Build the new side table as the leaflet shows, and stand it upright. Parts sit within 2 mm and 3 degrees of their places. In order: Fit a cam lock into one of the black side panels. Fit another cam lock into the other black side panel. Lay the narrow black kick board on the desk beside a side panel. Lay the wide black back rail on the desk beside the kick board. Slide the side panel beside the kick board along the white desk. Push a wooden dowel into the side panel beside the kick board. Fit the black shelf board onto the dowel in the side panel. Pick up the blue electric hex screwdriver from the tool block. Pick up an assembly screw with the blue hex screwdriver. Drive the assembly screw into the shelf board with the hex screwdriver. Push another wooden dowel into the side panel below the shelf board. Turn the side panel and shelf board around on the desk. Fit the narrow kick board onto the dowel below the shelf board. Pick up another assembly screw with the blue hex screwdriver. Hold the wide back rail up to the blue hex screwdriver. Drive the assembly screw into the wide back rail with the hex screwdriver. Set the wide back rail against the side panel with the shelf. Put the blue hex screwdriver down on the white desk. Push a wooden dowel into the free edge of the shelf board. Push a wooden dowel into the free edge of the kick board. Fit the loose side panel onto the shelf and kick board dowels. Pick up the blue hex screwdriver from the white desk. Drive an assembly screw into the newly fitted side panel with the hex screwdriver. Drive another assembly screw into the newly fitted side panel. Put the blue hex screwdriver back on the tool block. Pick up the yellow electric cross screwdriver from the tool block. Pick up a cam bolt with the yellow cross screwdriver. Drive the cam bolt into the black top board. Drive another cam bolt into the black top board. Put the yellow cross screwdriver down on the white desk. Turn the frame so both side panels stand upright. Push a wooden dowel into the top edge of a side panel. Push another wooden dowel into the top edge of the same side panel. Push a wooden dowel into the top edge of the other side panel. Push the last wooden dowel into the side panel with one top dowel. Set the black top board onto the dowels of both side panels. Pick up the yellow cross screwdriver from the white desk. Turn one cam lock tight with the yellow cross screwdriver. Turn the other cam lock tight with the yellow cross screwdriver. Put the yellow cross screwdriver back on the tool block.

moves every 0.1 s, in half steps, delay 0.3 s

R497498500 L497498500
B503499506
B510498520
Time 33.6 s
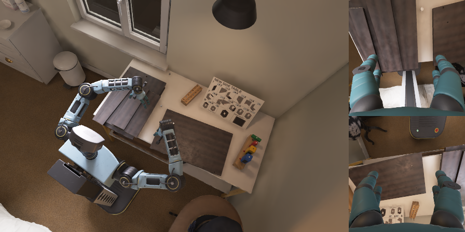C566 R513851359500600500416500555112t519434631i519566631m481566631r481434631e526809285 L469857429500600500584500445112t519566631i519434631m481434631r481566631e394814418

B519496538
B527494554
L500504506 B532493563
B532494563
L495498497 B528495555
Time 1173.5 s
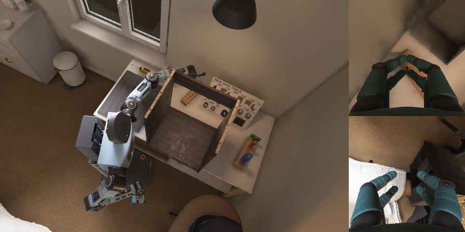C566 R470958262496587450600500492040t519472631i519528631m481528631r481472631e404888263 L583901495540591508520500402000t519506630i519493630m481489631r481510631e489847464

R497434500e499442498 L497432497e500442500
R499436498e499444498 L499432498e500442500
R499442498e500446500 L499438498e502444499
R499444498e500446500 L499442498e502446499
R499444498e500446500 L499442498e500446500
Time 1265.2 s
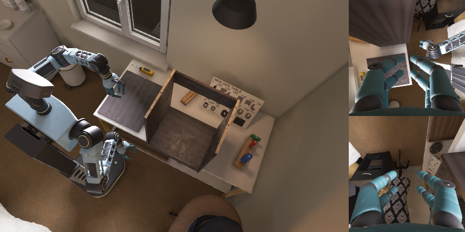C566 R456893341542587473554500584040t519472631i519528631m481528631r481472631e423821284 L447784400533591476442500418012t519514631i519486631m481486631r481514631e368767446

R501484536490470519500 L400482552485518479500i500498500
R503484541491466523500 L387486561484522474500
R504486546491462526500 L381492566483526470500
R506488547491462526500 L381502566483528467500
R508492550493460526500 L385514565483528467500
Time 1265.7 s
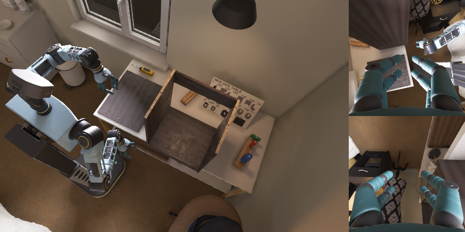C566 R456891346537589474543508590055t519465631i519536631m481536631r481465631e426823286 L435781407540586468436501423020t519518631i519482631m481482631r481518631e358773454

R508494553493460526500 L391528563485528466500
R509496555495460525500 L400540561486526465500
R509498558495460525500 L407558560489526462500
R512502558498460525500 L415574558493526461500
R510506559501460526500 L426594555498526463500
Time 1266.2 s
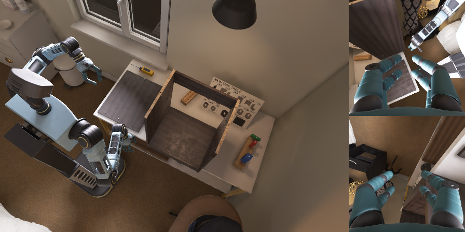C566 R458889356527594478514519597055t519465631i519536631m481536630r481465631e435826292 L412783420552570451424510435020t519518631i519482631m481482631r481518631e330790461

R512508561502458524500 L436608551503526463500
R513510562504458523500 L448620547509524467500
R514512564504458523500 L458626543512522471500
R514516567505458522500 L468632537518520475500
R515518568506458523500 L476634533522518479500
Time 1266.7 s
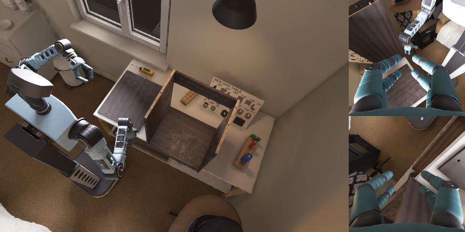C566 R460890369516597482482521596055t519465631i519536631m481536630r481465631e442829302 L397799431558553439419529449020t519518631i519482631m481482631r481518631e302806452

R515522571510458521500 L483636530526516484500
R515522571510458521500 L488636526529514488500
R516526572513458518500 L492634522532514491500
R518528571513458518500 L495634519535514495500
R519530573514458517500 L498634520537514498500
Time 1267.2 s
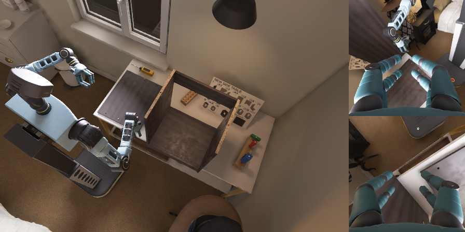C566 R463894383505599489451512587055t519465631i519536631m481536630r481464631e449831313 L391826439559551437420549465020t519518631i519482631m481482631r481518631e292814441

R518534574516458516500 L498636520538514499500
R519536575518458516500 L500634518541514502500
R518538574520458515500 L500634518542514504500
R518538571520460512500 L500632518545516507500
R517538564521464509500 L500630518546516508500
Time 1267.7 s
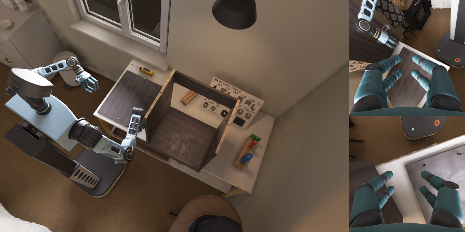C566 R466901399494600497427498568055t519465631i519536631m481536630r481464631e453832326 L391854444555563445420558486020t519518631i519482631m481482631r481518631e293818437

R514540551515472506500 L500626518546516511500
R508542535511480504500 L500622518546516511500
R504546517 L498618520546516514500
R500546506 L495614519544518515500
R499534498 L493604519541516515500
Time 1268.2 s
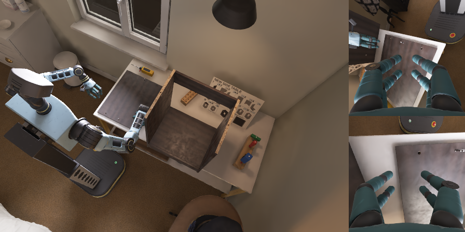C566 R469909413485599506413484546055t519465631i519536631m481536630r481464631e455831339 L391882448546579460417554513020t519518631i519482631m481482631r481518631e298823435

R499518496502500499500 L493592519537516513500
R500504497 L493578514530512511500
L496566508521508509500
L497556505
L498550501
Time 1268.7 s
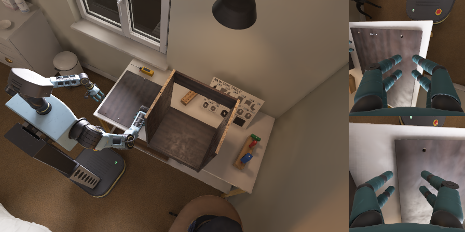C566 R470916414484598507412483543055t519465631i519536631m481536630r481464631e453830345 L389905453534592479416540537020t519518631i519482631m481482631r481518631e305827434

L500534500
hold
hold
L499500498
L499498498502500499500
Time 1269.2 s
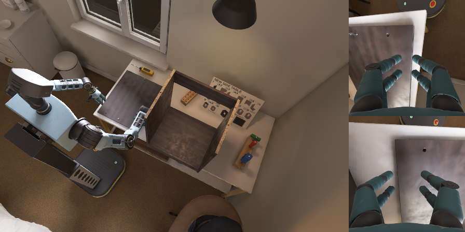C566 R470916414485599508412483543055t519465631i519536631m481536630r481464631e453831345 L389916454530594484416534541020t519518631i519482631m481482631r481518631e311829432

hold
hold
hold
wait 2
R497498500 L502500499
L503500497
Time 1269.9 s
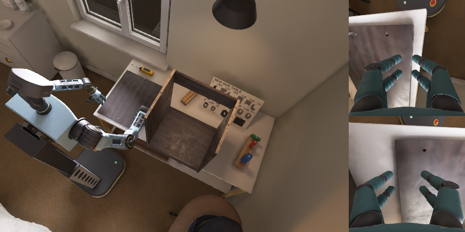C566 R470916414484598508412483543055t519465631i519536631m481536630r481464631e453831345 L389916454531594485416534542020t519518631i519482631m481482631r481518631e311829432

hold
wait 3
R497502500 L497504497
R494508500 L497508497
R493512501 L496512495
R493512501 L496512495
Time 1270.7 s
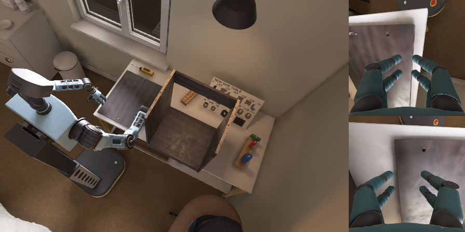C566 R470916415484598508412483543055t519465631i519536631m481536630r481464631e453831345 L389916454531594485416534542020t519518631i519482631m481482631r481518631e312829432

R494512500 L496514495501498502500
R497512500 L497514497
R499514498 L499514496
R499514498 L499514498500500500500
R499514498 L499514498
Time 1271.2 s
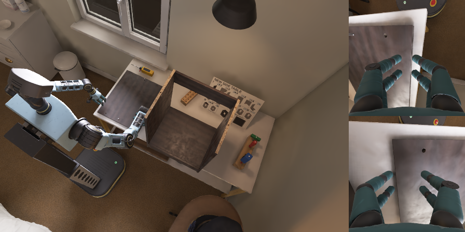C566 R469918415484598508412483543055t519465631i519536631m481536630r481464631e452831346 L389919453531594485416534541020t519518631i519482631m481482631r481518631e312830431

R497514500 L499514498
R499512498 L499512498
R499512498 L499512498
R500510497 L499512498
R499510498 L499512498
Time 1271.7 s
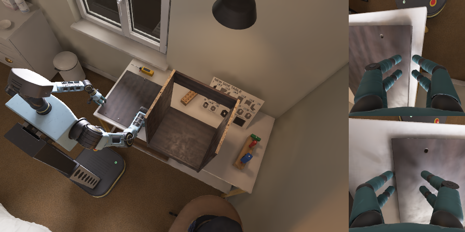C566 R468921415484598508412483543055t519465631i519536631m481536630r481464631e451831348 L389922453531594485415534541020t519518631i519482631m481482631r481518631e314830430

R499510498 L499510498
R499510498 L499510498
R499498498 L499498498
hold
hold
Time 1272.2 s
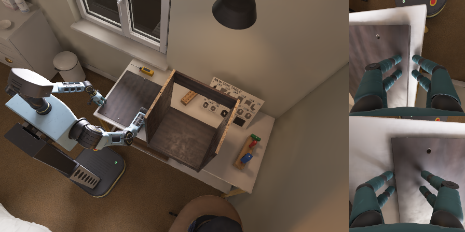C566 R468924415484598508412483543055t519465631i519536631m481536630r481464631e451830350 L389924453531594485415534541020t519518631i519482631m481482631r481518631e316831430

hold
hold
hold
hold
R493498501 L503498497
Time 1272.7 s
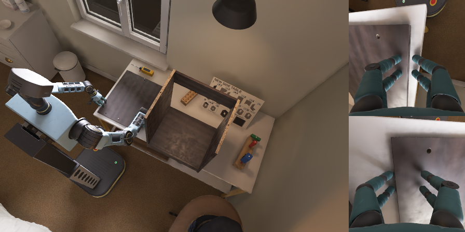C566 R468924415484599508412483543055t519465631i519536631m481536630r481464631e451830350 L389924453531594485415534541020t519518631i519481631m481482631r481518631e316831430

R490496503 L509498495
R484496506 L514498491
R484498506 L515498490
R484498506 L515498490
R484498506 L512498493
R484498506t500502500i500498500m500498500 L510498494t500499499
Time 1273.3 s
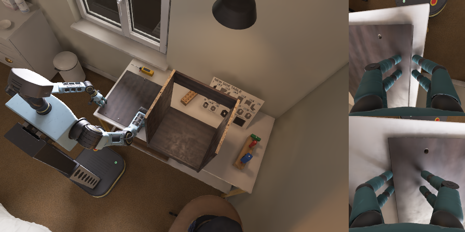C566 R467924416485599508412483543056t519463631i519536631m481536630r481463631e450831350 L390924452530594485415534541020t519518631i519481631m481482631r481518631e317831430

R484500506t500511500i500487499m500487499r500515499 L510500494
R485500504t500522497i500472493m500472494r500532494 L509500492t500496499r500496499
R485500504t500535491i500459483m500459483r500549483 L509500492t500496499i500502500m500502500
R482500507i500467484r500548482 L511500491t500489497i500512496m500513496r500484495
R479496512t500527493i500485494m500485494r500539486 L514502488t500478492i500524489m500525489r500470488
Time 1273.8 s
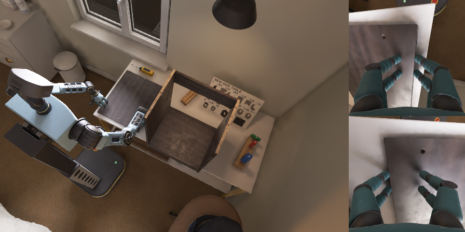C566 R466924416485599507411484543054t519459631i519529631m481529630r481459631e450831350 L392924452530594485415533541025t519522632i519481631m481482631r481522632e318831429

Rt500514497i500507506m500507506r500524493 Lt500466485i500536477m500536477r500454475
Rt500507499i500519511m500519511r500513497 Lt500459478i500536470m500535470r500446462
Rt500506500i500520510m500520510r500510498 Lt500466482i500519485m500518484r500454468
Rt499508500i500515506m500515506r500512498 Lt500474488i500505499m500504499r500461477
Rt499510499i500510503m500510503r500513498 Lt500479492i500498503m500498504r500469484
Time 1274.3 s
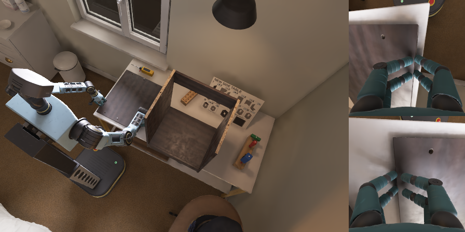C566 R467924415486599506411485544012t519472630i519500622m481500622r481471631e450831350 L390925453528595486414531541000t519518629i519510618m481510618r481518630e318831430

Rt500511499i500507502m500507502r500513499 Lt500485495i500492506m500492507r500477490
Rt500511499i500506501m500506501r500513499 Lt500492498i500486508m500485509r500486495 B498502500
Ri500505501m500505501r500513499 Lt500495499i500483509m500483509r500491497 B493511500
Ri500504501 Lt500496500i500482510m500482510r500493499 B485524500
Rm500503500r500515499 Lt500496499i500487506m500487506r500493498 B477536500
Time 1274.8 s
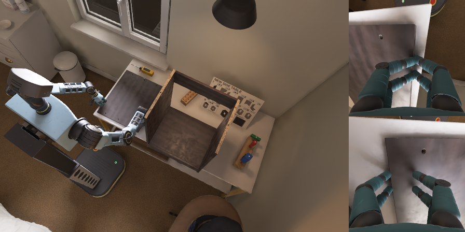C566 R466923416486599507411485543043t519460631i519520630m481520630r481460632e450831350 L391925452529595486415532541000t519517630i519508619m481508619r481517630e318831429

Rr500516499 Lt500495499i500491504m500491504r500493498 B471545500
R470500507t500516499i500498499m500498499r500519498 Lt500495499m500493503r500494499 B468550500
Rt500518499i500495499m500495499r500522498 Lt500493498i500499500m500497501r500491498 B468551500
Rm500494499 Lt500490497i500503499m500503499r500486496 B470546500
Ri500497499m500497500r500521498 Lt500486496i500508497m500509497r500480494 B476537500
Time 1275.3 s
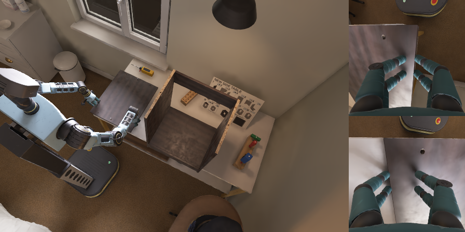C566 R447923416487599507411485543049t519458631i519524631m481524630r481457632e434831350 L374924452529595486415533541016t518523632i519490629m481491628r481522632e302831429

Rt500516499i500501500m500501501r500518499 Lt500482494i500512494m500513494r500475491 B484525500
Rt500515499i500503500m500503501r500517499 Lm500511495 B492512500
Rt500514499i500504501m500504501r500516499 Lt500487496i500502499m500503499r500482493 B490504500
Rr500516499 Lt500491497i500495503m500496502r500487495 B479501500
Ri500503500m500503500 Lt500493499i500491505m500493504r500490497 B463502500
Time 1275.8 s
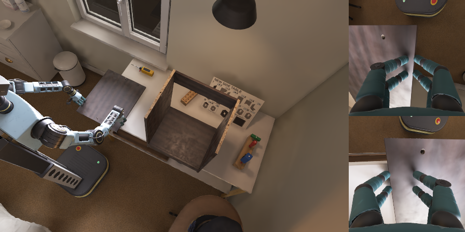C566 R424923416487599506411485544045t519459631i519520630m481520630r481458632e409831351 L350924452530594486415533541006t518520631i519498625m481498626r481520631e278831430

Ri500501500m500501500 Lt500494499i500490505m500491505r500491498 B450503501
Lt500495499i500489505m500490505r500493498 B443504501
Rt500516499i500497499m500497499r500519498 Lm500492504 B444505501
Rt500517499i500496499m500496499r500521498 Lt501494499i500495502m500494502r500493498 B452504501
Rr500520498 Lt501490498i500501500m500501500r500487497 B465503501
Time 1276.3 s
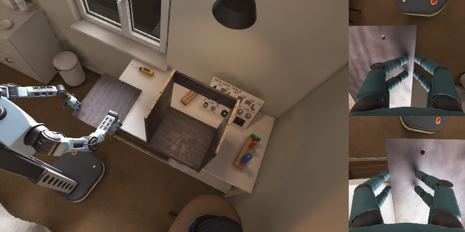C566 R415923404487599506411485543049t518459631i519524630m481524630r481458632e400831339 L341924439529595486415532541012t518522632i519494627m481495627r481522632e268831419

Rt500514499i500500501m500500501r500517498 Lt500485496i500508497m500508497r500479494 B481501500
Ri500502501m500502501r500515499 Lt500478493i500517492m500517492r500470489
Rt500513499i500503501m500503501r500514499 Lt500478492i500516491m500516491r500469487
Ri500503500m500503500 Lt500482494i500507496m500508496r500475490
Rt500513499r500514499 Lt500489496i500496502m500497502r500483494
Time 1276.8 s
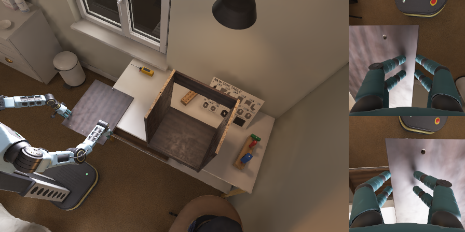C566 R402923389486599507411484543044t518460631i519521630m481521630r481460632e387831324 L328924424529595486415532541017t519524632i519491629m481491629r481524632e256831402

Ri500502500r500514499 Lt500492498i500489506m500490506r500488496
Ri500501500 Lt500494499i500488507m500488507r500491498
Rt500516500i500497500m500497500r500518499 Lt500495499i500489506m500488506r500492498
Rt500518499i500494499m500494499r500522498 Lt500494499i500491504m500490504r500492498
Lt500494498r500492498
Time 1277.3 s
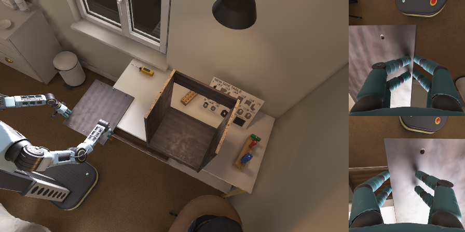C566 R403923389486599507411485543050t518459631i519525630m481525630r481458631e387831323 L329924424529595486415532541006t519520631i519498625m481500624r481520631e256831402

Rt500516498i500498499m500498499r500519498
Rt500514498i500501500m500502500r500516498 Lt500489497i500503498m500503499r500485496
Rt500513499i500503501m500503501r500515499 Lt500483495i500511495m500511495r500477492
Ri500502501r500516499 Lt500480494i500517492m500517492r500472490
R490502503t500516499i500498500m500497500r500520498 L508500494t500492498i500505498m500505498r500488497
